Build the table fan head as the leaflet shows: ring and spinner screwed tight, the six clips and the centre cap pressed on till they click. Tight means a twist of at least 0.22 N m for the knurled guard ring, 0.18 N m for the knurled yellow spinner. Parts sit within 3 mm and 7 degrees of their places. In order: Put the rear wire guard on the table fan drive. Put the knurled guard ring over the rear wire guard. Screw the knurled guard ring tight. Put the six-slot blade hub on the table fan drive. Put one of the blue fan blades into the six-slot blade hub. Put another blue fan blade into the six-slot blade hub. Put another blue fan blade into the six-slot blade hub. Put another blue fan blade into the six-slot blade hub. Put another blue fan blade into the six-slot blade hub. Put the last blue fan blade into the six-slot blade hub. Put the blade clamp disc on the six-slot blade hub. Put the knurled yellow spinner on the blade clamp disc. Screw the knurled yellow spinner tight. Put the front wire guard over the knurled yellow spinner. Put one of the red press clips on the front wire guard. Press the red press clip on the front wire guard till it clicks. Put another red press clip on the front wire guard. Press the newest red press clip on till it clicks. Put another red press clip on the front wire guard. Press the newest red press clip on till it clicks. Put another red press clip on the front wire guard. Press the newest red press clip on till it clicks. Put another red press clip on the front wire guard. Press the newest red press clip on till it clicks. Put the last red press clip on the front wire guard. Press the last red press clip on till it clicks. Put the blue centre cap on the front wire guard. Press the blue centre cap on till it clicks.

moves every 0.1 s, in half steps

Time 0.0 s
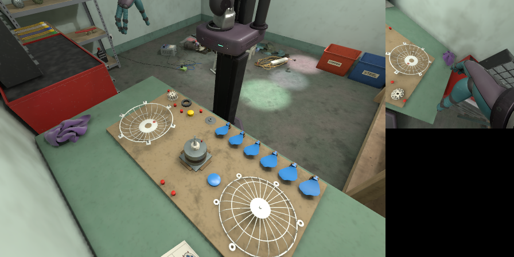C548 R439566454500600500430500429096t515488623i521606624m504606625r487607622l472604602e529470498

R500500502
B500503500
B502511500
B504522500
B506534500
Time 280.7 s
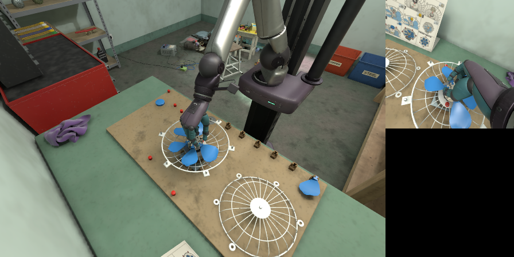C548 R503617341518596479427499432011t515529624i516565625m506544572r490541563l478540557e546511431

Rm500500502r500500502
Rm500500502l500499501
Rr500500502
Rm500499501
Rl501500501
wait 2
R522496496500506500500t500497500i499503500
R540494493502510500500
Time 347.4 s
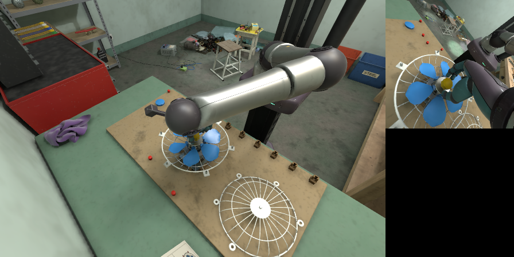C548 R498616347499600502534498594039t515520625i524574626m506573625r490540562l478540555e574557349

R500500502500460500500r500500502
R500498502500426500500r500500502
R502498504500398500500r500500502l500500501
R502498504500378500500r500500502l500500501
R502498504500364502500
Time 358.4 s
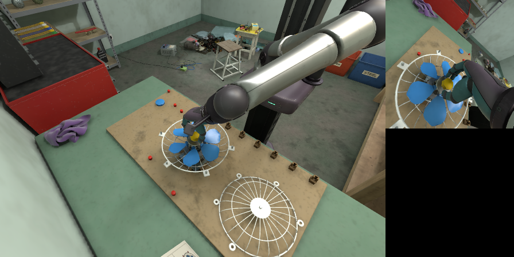C548 R498616347501600500427501569038t515520624i524574625m506573625r490540566l478539559e597535363

R502498504500356502500
R502500502500364502500
R502502502500374502500
R500500502498390502500
R500496502498410502500
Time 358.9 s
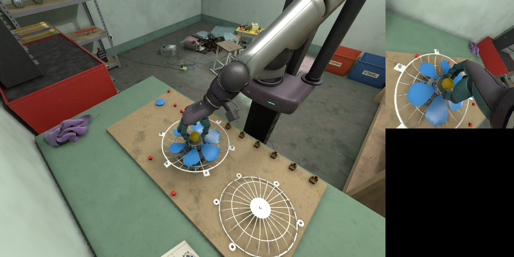C548 R498617347502600501402502481038t515520624i524574625m506573625r490540566l478539559e588513388

R500494502498428502500e420458595
R500494502498440502500
R500496504498446502500e433482573
R500496504498446500500e431486571
R500496504498446500500
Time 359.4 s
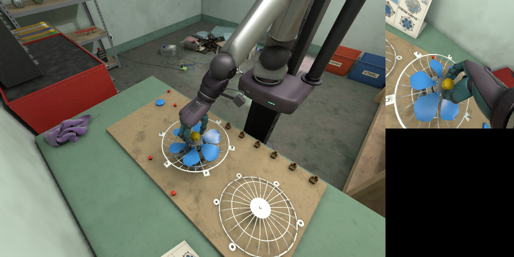C548 R498617347500600501421501439038t515520624i524574625m506573625r490540566l478539559e572507406

R500496504498444500500
R500496504498444500500
R500496502498444500500e445506547
R500496500498442500500
R500498500500422500500
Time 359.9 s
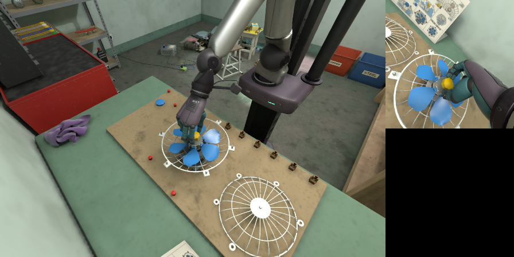C548 R498616347500600501450501413038t515520624i524574625m506573625r490540566l478539559e559507417

R500498502500394500500
R498498502498370500500
R498498502498358498500
R500498504498354498500
R502500504500354498500
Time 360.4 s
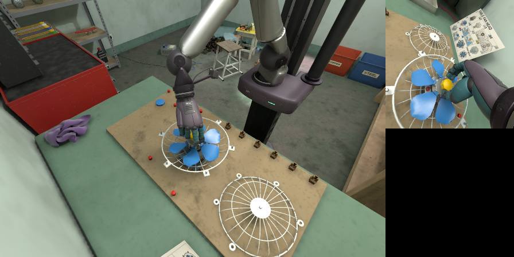C548 R498616347500600500534500406038t515520624i524574625m506573625r490540566l478539559e540515420

R502502506500354500500
R500502506502356500500
R500502504502358500500
R500502504504362500500e451568423
R500502502504380500500
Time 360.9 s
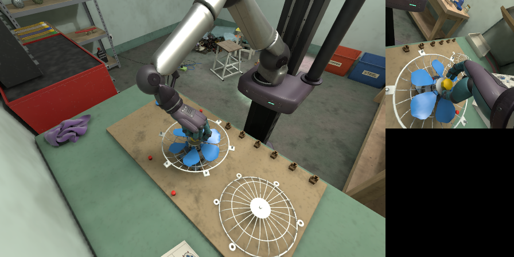C548 R498616347500600498598500480038t515520624i524574625m506573625r490540566l478539559e523529411

R502502502504402500500
R502500502504436500500
hold
hold
hold
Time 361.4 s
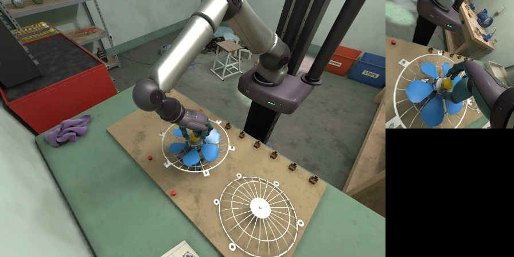C548 R498616347500600500597500525038t515520624i524574625m506573625r490540566l478539559e521534403

hold
R500500502t500505500i500495500m500495500
hold
Rt500505500i500495500m500495500
Rt499504500i500495500m500495500
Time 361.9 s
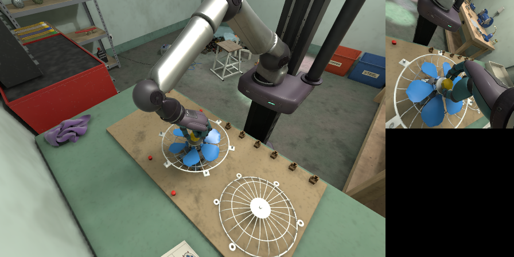C548 R498616347500600500597500526029t516525624i524569625m506568625r490540566l478539559e521535403

Rt499504500i500495500m500495500
Rt500499500i500495500m500499500
Rt500505499i500498499m500498499
Rt501510498i499497499m500496498r500500498l501500498
Rt501511497r500500497
Rt501509498l501501497
Rt501509498i500495499m500494499r500500497
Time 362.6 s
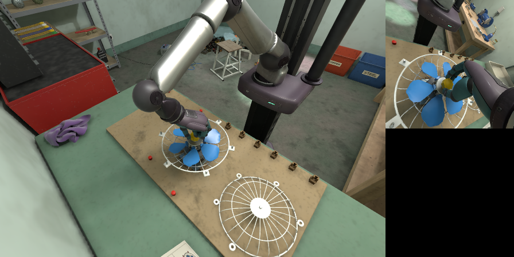C548 R498616347500600500597500526025t515527624i523566626m506567625r490540563l479540557e521535403

Rm500494498r500500497l501500498
R502498502500508500500l500500498
R502498502500528500500r500500497l500500498
R502498502500558500500
R502498502498590500500t501510498i499496499r500501497l500501498
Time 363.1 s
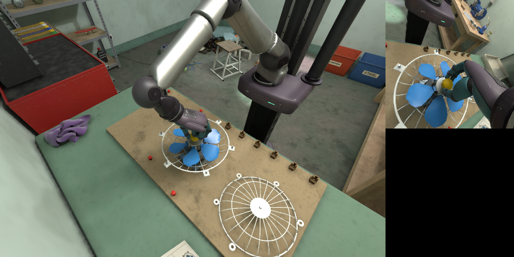C548 R498616347500600501599500513025t515526624i524566625m507566625r490540559l479540554e521533405

R500500502498616500500
R500498502498632500500t501512497r500501498l500501498
R500498502500640500500t501513497i499495499m499494498r500501498
R500498502500644500500t501514496i499494498l500501499
R502498502500646500500m499493498r500501499
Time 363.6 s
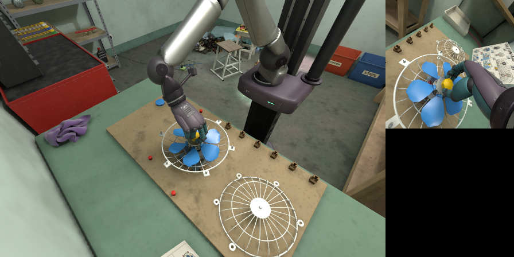C548 R498616347500600501572500430024t515527624i524565625m506566625r490542556l478541551e530521417

R502498502498646502500r499502499
R502498502498646502500
R500498504500646502500
R500498504500634502500
R502498504500608502500
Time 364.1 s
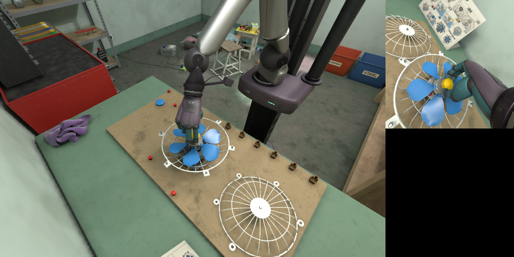C548 R498616347501600501468501405024t515527624i524565625m506566625r489543556l478542551e552509420

R502498504498582502500
R502498504500566502500
R502498502500560502500
R502498502500558502500
R502498502500554500500e563500441
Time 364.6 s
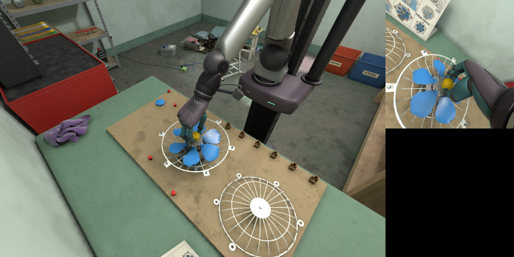C548 R498616347500600500431500428024t515527624i524566625m506566626r489543556l478542551e566506412

R502498502500554500500e563506439
R502500502500552500500
R502498502502554500500e565516433
R502498502502556500500
R500500502502570500500e573532415
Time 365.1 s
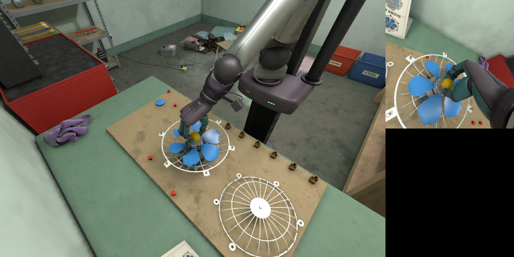C548 R498616347501600499407501464024t515527624i524566625m506566626r489543556l478542551e579508399

R500498502502588502500
R500498502502606502500
R502498502502622502500
R500498502502634500500
R500498502502642500500e510604380
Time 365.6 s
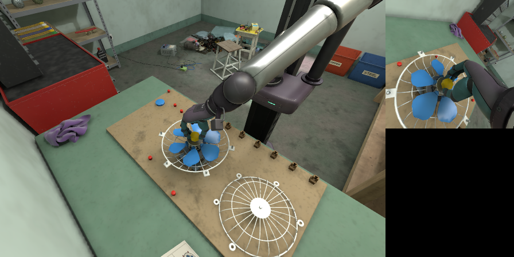C548 R498616347500600500409500542024t515527624i524566625m506566626r489543556l478542551e595522376

R502498502500644500500
R502498502500644500500
R502498502500644498500
R500498502500640498500
R500498502500628498500
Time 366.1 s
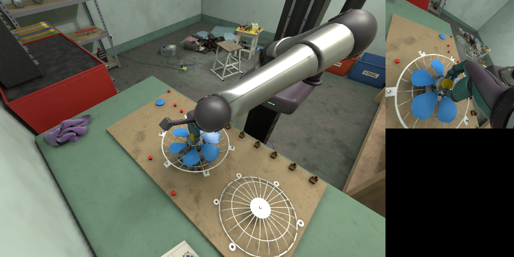C548 R498616347499600500489500599024t515527624i524566625m506566626r489543556l478542551e584542357

R502498502500608498500
R502498502498580498500
R502498504498548498500
hold
hold
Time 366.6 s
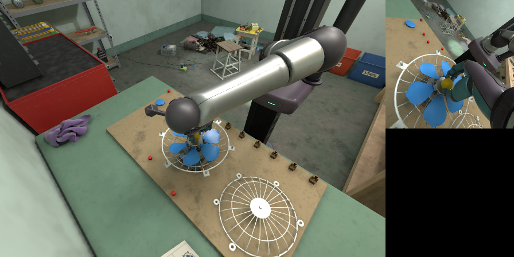C548 R498617347500600500534500594024t516527624i524566625m506566626r489543556l478542551e572548354

hold
R500498502
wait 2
Rt500511498
Rt500504499i499497499m500497499
Rt500499500i500501500m500501500
Rt500497500i500503500m500503500
Rt500496500i500505500m500505500
Rt499494500i500506500m500507500r500498504l501498502
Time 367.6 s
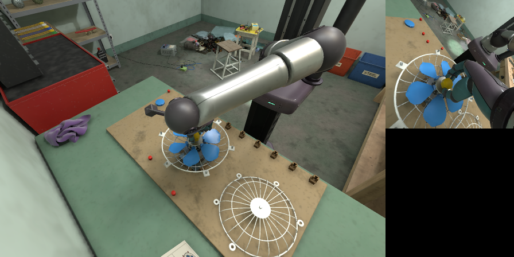C548 R498616347500600500534500594030t516524624i524569625m506569626r489543556l478542551e571548354

Rt499496500m500505500r500499503l500499503
Rm500502500r500498507l501498505
R500498504500498500500i499500500r500500504l500499504
R500498504500482500500r500500504
R500498504500460500500r500500502l500500502
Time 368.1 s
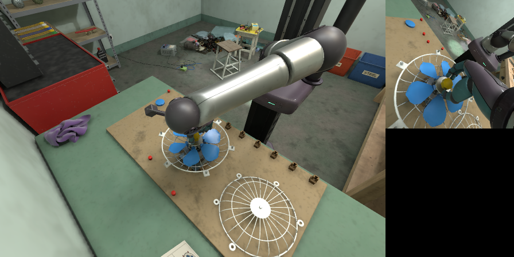C548 R498616347500600500534500594038t515520624i524573625m506574626r490541562l478540556e572548354

R500498504500428500500r500500502
R500498502500400500500r500500502l501500502e582462517
R502498502500380500500
R502498502500368500500r500499501
R500498504500362500500
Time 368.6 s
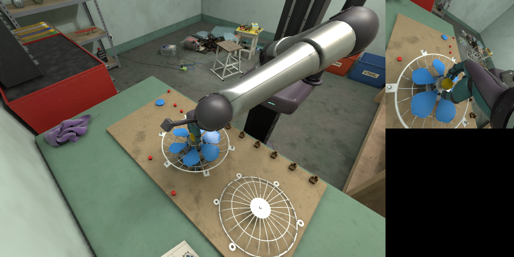C548 R498616347501600499466501594038t515520624i523573625m506574626r490541565l479540559e587539359

R500498504500360502500r500499501
R500498502500360502500
R502500502500360502500
R502500502500360502500
R502502502500362502500
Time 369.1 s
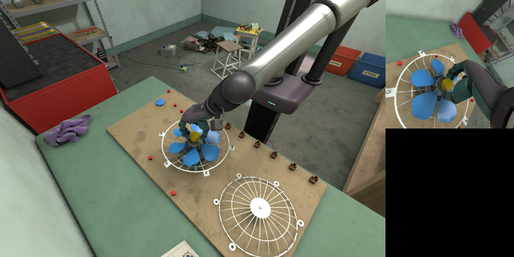C548 R498617347501600500402501522038t515520624i523573625m506574626r490540566l479540559e593519379

R502500502498382502500
R502496502498406502500
R502494502498428502500e431464587
R500494502498440502500
R500496502498444500500e437482569
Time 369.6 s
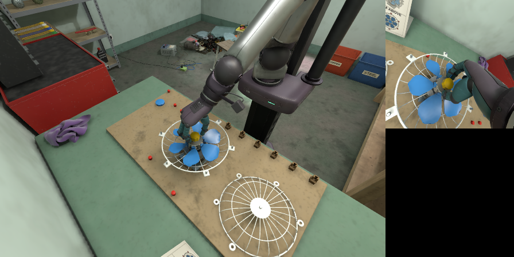C548 R499617347501600501411501455038t515520624i523573625m506574626r490540566l479540559e577508400

R500498504498446500500
R500498504498446500500
R500496504498448500500e437496563
R500496504498448500500
R500496502498448500500e449504543
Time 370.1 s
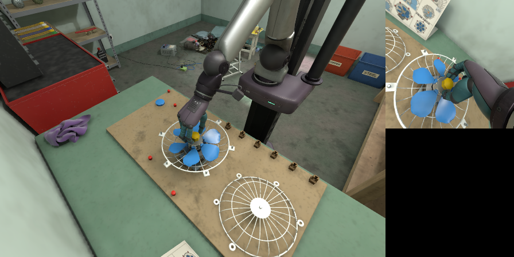C548 R498617347501600501431501428038t515520624i523573625m506574626r490540566l479540559e564506413

R500498502500438500500
R500498500498420500500
R500498502498404500500
R500496502498386500500
R500496502498374500500
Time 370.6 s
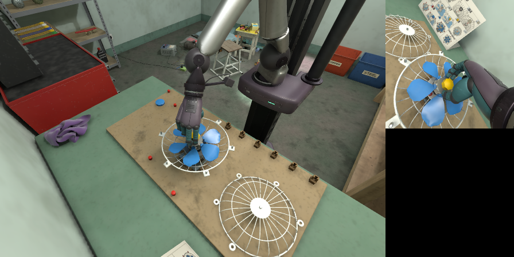C548 R498616347500600501484501401038t515520624i523573625m506574626r490540566l479540559e549510422

R500498502498364500500
R500502504500362500500
R500502506500364498500
R500502506502368500500
R500502506502386498500e433562449
